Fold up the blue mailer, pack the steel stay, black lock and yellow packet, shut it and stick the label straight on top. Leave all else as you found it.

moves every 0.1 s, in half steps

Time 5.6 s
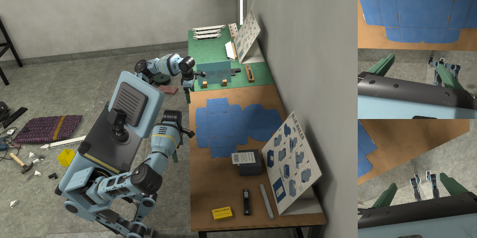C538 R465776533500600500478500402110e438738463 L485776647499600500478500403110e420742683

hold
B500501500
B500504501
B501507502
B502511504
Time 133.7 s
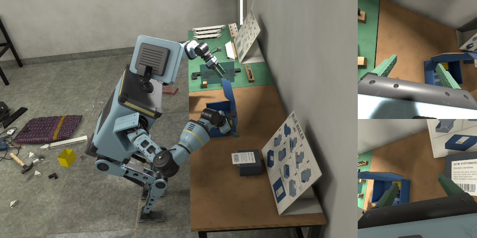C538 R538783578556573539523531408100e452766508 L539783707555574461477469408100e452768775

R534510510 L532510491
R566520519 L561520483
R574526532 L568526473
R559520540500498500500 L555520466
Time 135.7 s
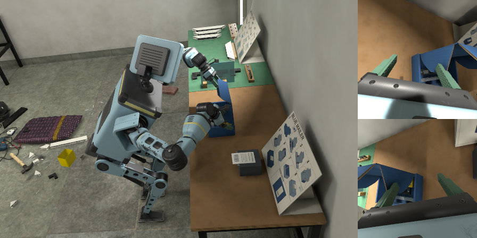C538 R532789602556573539524531408100e463765516 L533790684556574461477469408100e460767768

R501494472 L502494531
R515482427 L515482573
R543470426 L545470573e481496515
R566470454501502501500 L566470543499498501500e514488488
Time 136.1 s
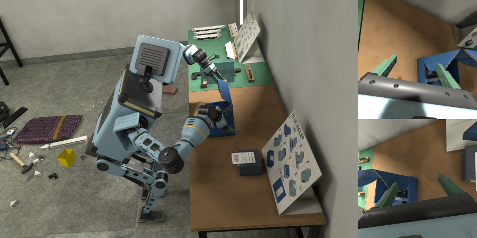C538 R536786592555573540524531408100e459766513 L536786695556573461477469408100e456768771

R554486506506510505500 L555486493493492505500e534492471
R526504543510516509500e533490532 L526504456489486506500e535496470
R508506539e522488520 L505504462492488503500e519492482
R501500514503504500500 L499500486e507494493
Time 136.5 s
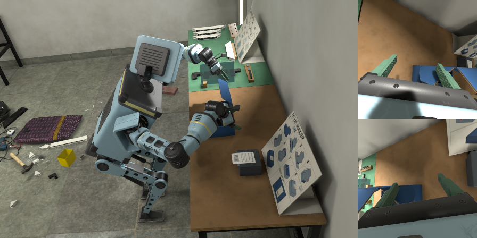C538 R544785596555574539516537408100e465764518 L544785691556573461485463408100e462766766

hold
R500500500
R497502503501502501500 L497502497499500501500
R477506517504506504500 L478506486496494504500
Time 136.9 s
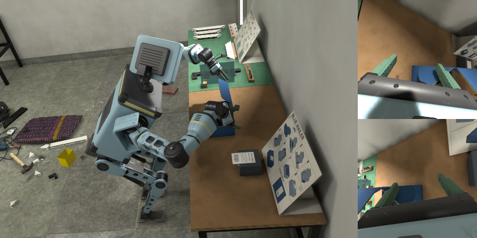C538 R543785596555574539515538409100e465764518 L544785690556573461485462409100e462766766

R459508533507510504500 L459508474492490506500
R466504537506508503500 L466506469
R482502535 L481502467499498501500
R476508524 L475508474
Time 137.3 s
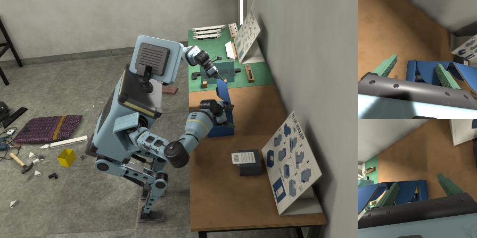C538 R537786603556573539509541409099e465764519 L538787685556573462491459409099e462766766

R455516514 L455516487
R438528509 L439528493
R435538509 L436540493
R438548509 L439550493e474512523
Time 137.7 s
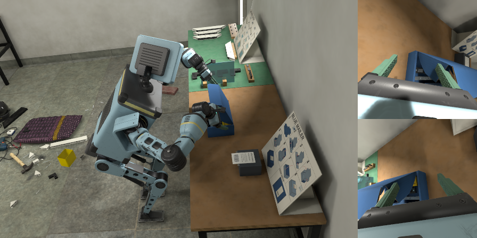C538 R526790603557572539509542410099e461766514 L526791684557573461492458409099e457768770

R441556509 L444558493e478514518
R449564508 L453564492e484522515
R458570508497496503500 L460570493e486522512
R468574506 L469574493
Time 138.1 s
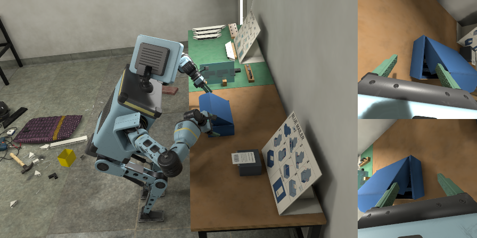C538 R515802603557573539509542410099e456770510 L516803684557573461492458410098e452772775

R476574505 L476572494
R486548506 L484546494
R495514506 L494512495
R504474504e506480505 L505474494
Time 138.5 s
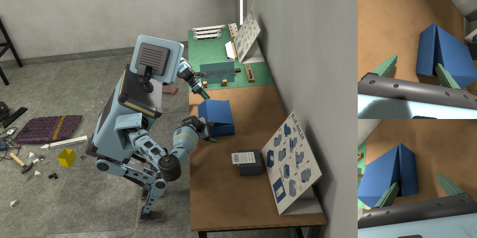C538 R512811604556573539509541409099e455775509 L512812684556573462492459409099e451776776

R516448503 L517446494
R526438504 L524438495
R528444501 L528446499
R522462482 L522464517
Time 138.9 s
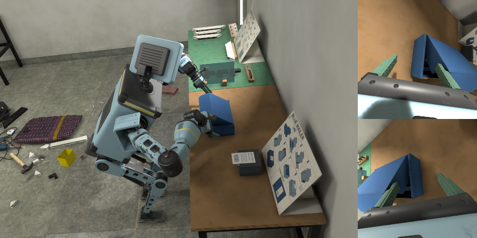C538 R516800603555574539509541409099e457769511 L517801684556574462492459409099e453771774

R518478459501500501464 L510476539500502500484
R531478445507508504500 L491458551504504498500
R554470449513518506466e487502488 L480430544511510497481e464470519
R573474494523534513500e529488518 L479418500522522493500
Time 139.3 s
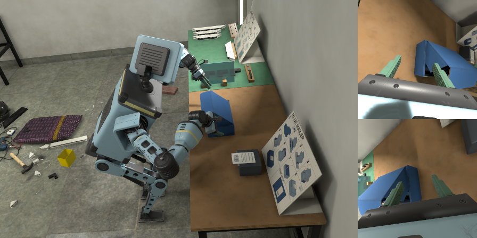C538 R524794594556573539503546411065e453769508 L516791693555574462488462408080e446768778

R583484543534546520500 L485422451534532493500
R587488571538552521500 L493428424541538491500
R585492576539554522500 L494436417542540489496
R582492577541554521500 L495448422543544488500
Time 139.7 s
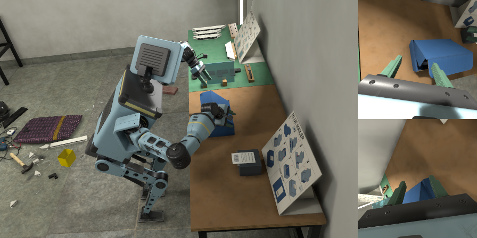C538 R541792606558572538465564432060e469767521 L514775679551580469461489408076e460755765

R579494577539552522493 L497462432547546486494
R567504575535550529500 L500476443547546486500
R552518571530546538483e554494592 L502484450547546486493e531454433
R529536567524540548500 L502492456549546488500e525458436
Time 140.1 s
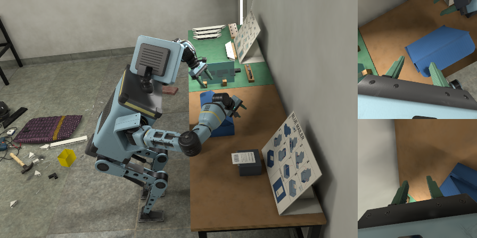C538 R556792622554576536430565469039e482766541 L513769666550585481433524430063e470745749

R506550559520530556479 L502494459547546486493e520464440
R490560553517524561500 L502500462547548486500
R481560550515520564478 L504498463547548486494
R476560551513518563500 L505496464547546486500
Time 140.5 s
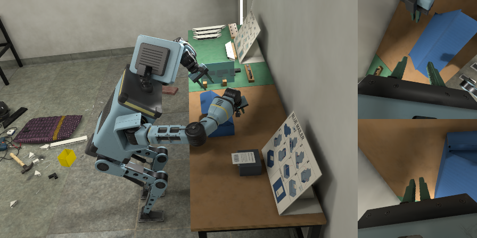C538 R555804633523589538404528491004e489770559 L514768658553584494418549471050e474738736

R477556546511516559500 L505496464545542486500
R486534528507510536500 L503498476529528491500
R496512510502504513500
R500500500
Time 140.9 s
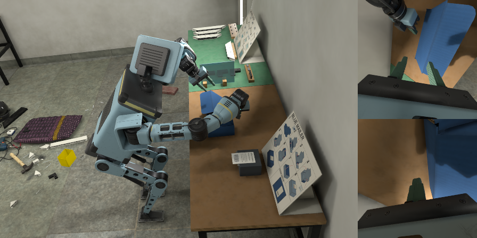C538 R552812640500591542400500500000e491774570 L515768653557582500418557500050e475735729

hold
hold
hold
R501500499
R503500497
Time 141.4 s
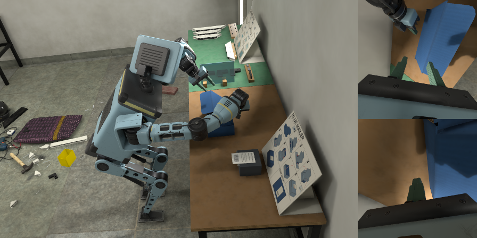C538 R552812640500591542400500500000e491774570 L515768653558582500418558500050e475735729

hold
hold
hold
R483504504 L489526479
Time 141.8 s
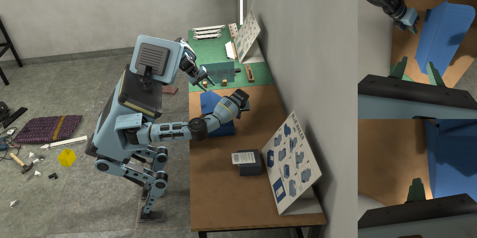C538 R552812640500591542400500500000e491774570 L515768653558582500418558499050e475735729

R468508506 L480550460e514506467
R466512505 L475562450500500497500e515506460
R472508504 L475558453
R482504505501500501500 L484546472
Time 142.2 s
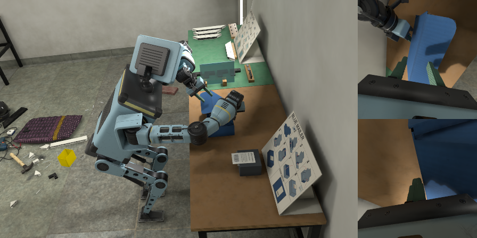C538 R545814641500591542400500500000e491775565 L509781643559581500419559499050e479737721

L495534490500502500500
L503530500500502497500
L510528501500500494500
L516526501500500492500
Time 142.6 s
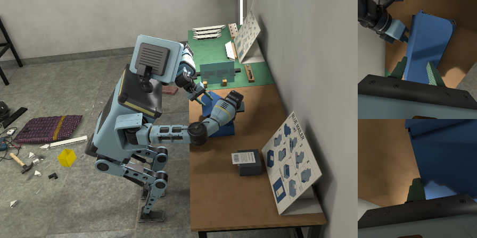C538 R545814641500591542400500500000e491776564 L510787642561579500421561500051e480740720

L518524500501500490500
L518520500501500490500
R500502500 L520518499501500490495
L520518499
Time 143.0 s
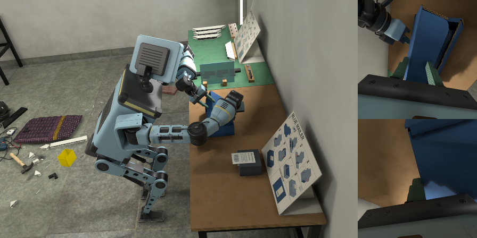C538 R545814641500591542400500500000e491776564 L514791642566575500425566500046e482742719

L518520500500500497500
L514524499
L510528501
L503530500
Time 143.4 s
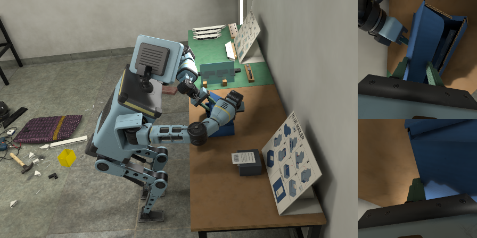C538 R545813641500591542400500500000e491776564 L516796642567574500426567500047e483745719

L497532500e504508498
L492536500
L489534501499500504513
L482532500500500527500
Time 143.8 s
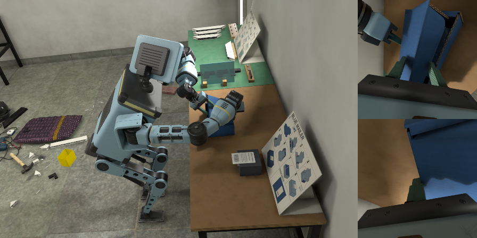C538 R545814641500591542400500500000e490776564 L513802642564576500424564500060e484748719

L474524498501500547509
L470522497501500550500
L470528497499500543500
L474528498499500534500
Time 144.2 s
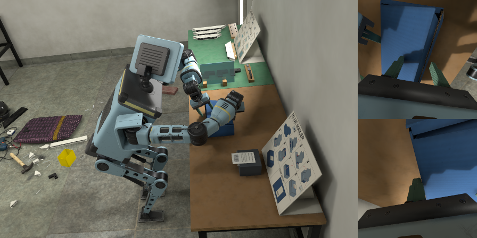C538 R545814641500591542400500500000e491776564 L508807642537593500407537500066e485752719

R501492496 L480526498500500527500
R510460477500500503500 L486526501501500520500
R519428455500500506510 L492524500501500511500e503510497
R517432448506498511506 L494514500500500506500
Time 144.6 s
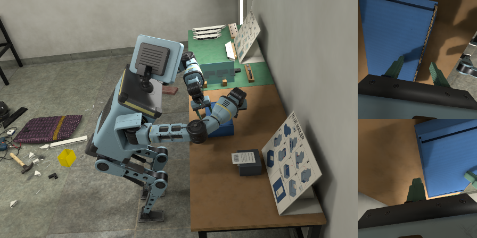C538 R547804634497590543400497500003e490772564 L505812642525597500403525500066e486756719

R511458446511496512508 L497498500500500503484
R499486432510494498500 L504464504
R487500416510496480504 L510428509499500501474
R477506403511496470500 L523426529500500506500
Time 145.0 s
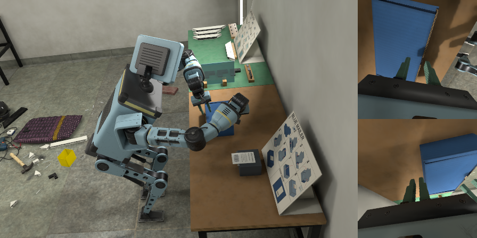C538 R546801618501587550400503496010e487772551 L506803644523597500403523500036e485753720

R474506398512496465503 L541448556501500511488
R474508398511494464500 L558468576499500516500e486496552
R474506395511494464503 L562478583501500517488e487502547
R472504394512496465500 L561478582502500515500
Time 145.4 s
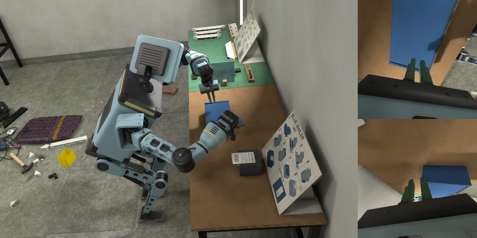C538 R541802596522579558405531494016e471779524 L518796660512599500401512500012e483752730

R472506394512496465504e398520407 L561480579501500514488
R472504394511494464500 L562480580501500514500
R472504394511494464503 L561482582501500514500
R472504394512496465500 L544486559501500511500
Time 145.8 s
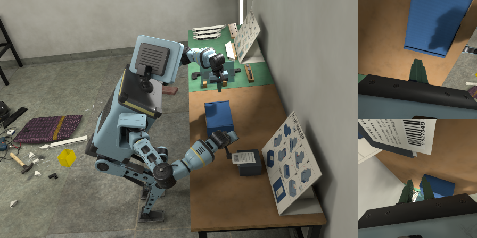C538 R535803573539565565417556495023e448783506 L531791677501600499400501500000e481754734

R472504394512496465503
R471502392511496464500 L501498501
R469502391511496464504
R469502394511494464500
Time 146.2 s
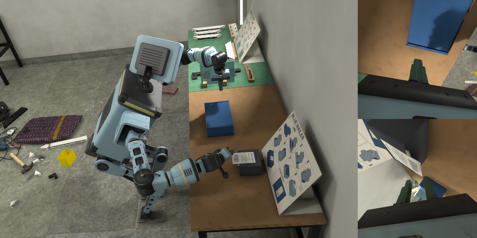C538 R529803550552546572434575499030e426781497 L532791678500600500400500500000e481754734

R471504395511494464500
R479502425509496473500
R491498468
R499498499500500497500
